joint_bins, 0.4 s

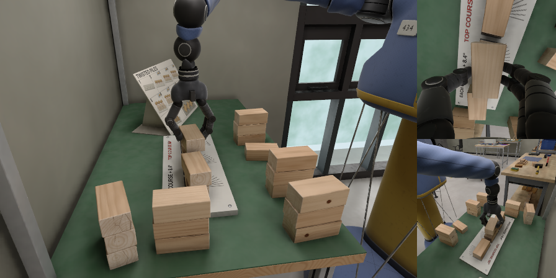R joints 105 37 -117 102 -71 8 -24, 768 -218 135, -1 0 -100, -100 3 1, 55, tips 0 -39 176, 15 39 178, -15 39 178. Torso joints 645. Base. Camera 961 539 486, -29 -86 -43, -95 32 0

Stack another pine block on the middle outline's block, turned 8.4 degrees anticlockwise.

123 126 123 126 136 123 128 67 128 128 128 128 128 128 128 128 128 128 128 128 128
